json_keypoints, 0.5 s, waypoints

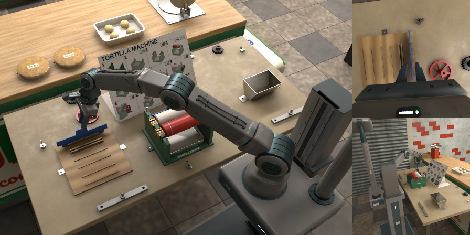R 511 -582 931, 31 -2 -95, -7 -100 0, 20. Base. Camera 745 395 2103, -37 -53 -76, -84 54 4
{"arm": {"points": [473.4, -579.7, 1045.0, 512.2, -562.3, 931.1, 509.5, -602.0, 931.0]}, "base": [0.0, 0.0, 0.000]}

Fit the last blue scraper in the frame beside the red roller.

{"arm": {"points": [483.7, -581.5, 1015.5, 522.3, -563.6, 901.5, 519.9, -603.4, 901.5]}}
